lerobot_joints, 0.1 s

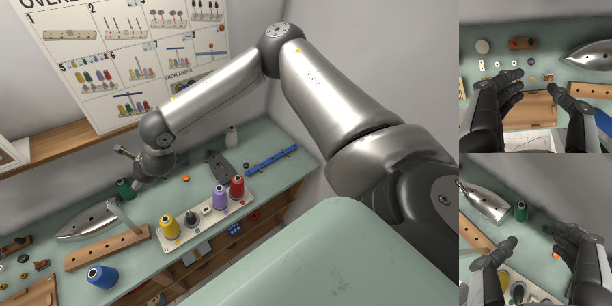R joints 95 23 -112 113 -53 -39 -140, 570 -3 210, 59 22 -78, 60 -77 23, 61, tips 0 -40 145, 23 38 147, 0 38 147, -23 37 146. L joints 97 69 -118 97 -52 -6 -162, 561 440 151, 29 -4 -95, -14 -99 0, 39, tips 0 29 145, 23 -28 146, 0 -28 146, -23 -28 147. Torso joints 833. Base. Camera 120 -39 753, 53 -34 -78, -54 -84 0
{"right_j1.pos": 94.8, "right_j2.pos": 22.7, "right_j3.pos": -111.5, "right_j4.pos": 112.9, "right_j5.pos": -52.7, "right_j6.pos": -39.0, "right_j7.pos": -140.3, "right_grip.pos": 48, "right_thumb_x.pos": 0.0, "right_thumb_y.pos": -40.4, "right_thumb_z.pos": 145.0, "right_index_x.pos": 23.0, "right_index_y.pos": 37.5, "right_index_z.pos": 146.6, "right_middle_x.pos": 0.0, "right_middle_y.pos": 38.2, "right_middle_z.pos": 147.1, "right_ring_x.pos": -23.0, "right_ring_y.pos": 37.3, "right_ring_z.pos": 146.4, "left_j1.pos": 97.2, "left_j2.pos": 68.9, "left_j3.pos": -117.8, "left_j4.pos": 96.7, "left_j5.pos": -52.2, "left_j6.pos": -5.7, "left_j7.pos": -161.7, "left_grip.pos": 31, "left_thumb_x.pos": 0.0, "left_thumb_y.pos": 29.1, "left_thumb_z.pos": 144.9, "left_index_x.pos": 23.0, "left_index_y.pos": -27.6, "left_index_z.pos": 146.3, "left_middle_x.pos": 0.0, "left_middle_y.pos": -27.9, "left_middle_z.pos": 146.3, "left_ring_x.pos": -23.0, "left_ring_y.pos": -27.8, "left_ring_z.pos": 146.7, "t1.pos": 832.7, "forward.pos": 0.0, "left.pos": 0.0, "turn_left.pos": 0.0}

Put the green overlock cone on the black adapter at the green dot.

{"right_j1.pos": 91.7, "right_j2.pos": 17.1, "right_j3.pos": -112.9, "right_j4.pos": 104.5, "right_j5.pos": -45.0, "right_j6.pos": -40.5, "right_j7.pos": -148.6, "right_grip.pos": 48, "right_thumb_x.pos": 0.0, "right_thumb_y.pos": -40.2, "right_thumb_z.pos": 145.0, "right_index_x.pos": 23.0, "right_index_y.pos": 37.9, "right_index_z.pos": 146.6, "right_middle_x.pos": 0.0, "right_middle_y.pos": 38.9, "right_middle_z.pos": 147.1, "right_ring_x.pos": -23.0, "right_ring_y.pos": 37.7, "right_ring_z.pos": 146.4, "left_j1.pos": 97.2, "left_j2.pos": 68.9, "left_j3.pos": -117.8, "left_j4.pos": 96.8, "left_j5.pos": -52.3, "left_j6.pos": -5.7, "left_j7.pos": -161.7, "left_grip.pos": 32, "left_thumb_x.pos": 0.0, "left_thumb_y.pos": 29.4, "left_thumb_z.pos": 145.0, "left_index_x.pos": 23.0, "left_index_y.pos": -27.7, "left_index_z.pos": 146.2, "left_middle_x.pos": 0.0, "left_middle_y.pos": -28.0, "left_middle_z.pos": 146.1, "left_ring_x.pos": -23.0, "left_ring_y.pos": -27.2, "left_ring_z.pos": 146.5, "t1.pos": 832.7, "forward.pos": -0.1, "left.pos": -0.2, "turn_left.pos": 0.0}
